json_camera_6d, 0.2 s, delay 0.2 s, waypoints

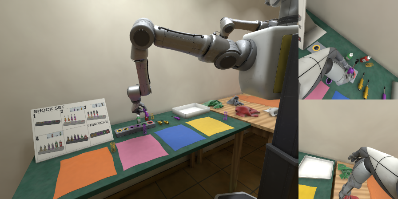R 529 -330 1082, 6 97 25, -6 -25 97, 104, tips 9 -10 133, 25 112 135, 7 113 135, -11 113 131. L -39 82 1002, 66 42 62, 74 -50 -45, 4, tips 16 -35 134, 17 -63 135, 7 -49 68, -12 -46 60. Base. Camera 482, -6 -97 -25
{"right": {"position": [0.529, -0.330, 1.082], "rotation": [-0.997, 0.071, -0.042, -0.058, -0.247, 0.967], "gripper": 0.104, "thumb": [0.009, -0.010, 0.133], "index": [0.025, 0.112, 0.135], "middle": [0.007, 0.113, 0.135], "ring": [-0.011, 0.113, 0.131]}, "left": {"position": [-0.039, 0.082, 1.002], "rotation": [-0.125, -0.757, 0.642, 0.738, -0.503, -0.450], "gripper": 0.004, "thumb": [0.016, -0.035, 0.134], "index": [0.017, -0.063, 0.135], "middle": [0.007, -0.049, 0.068], "ring": [-0.012, -0.046, 0.060]}, "base": [0.000, 0.000, 0.000]}

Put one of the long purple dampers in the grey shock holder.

{"right": {"position": [0.529, -0.330, 1.082], "rotation": [-0.997, 0.071, -0.042, -0.059, -0.248, 0.967], "gripper": 0.104, "thumb": [0.009, -0.010, 0.133], "index": [0.025, 0.112, 0.135], "middle": [0.007, 0.113, 0.135], "ring": [-0.011, 0.113, 0.131]}, "left": {"position": [-0.069, 0.097, 0.996], "rotation": [0.027, -0.882, 0.471, 0.811, -0.256, -0.526], "gripper": 0.000, "thumb": [0.018, -0.055, 0.127], "index": [0.020, -0.045, 0.128], "middle": [0.007, -0.048, 0.068], "ring": [-0.012, -0.046, 0.060]}, "base": [0.000, 0.000, 0.000]}
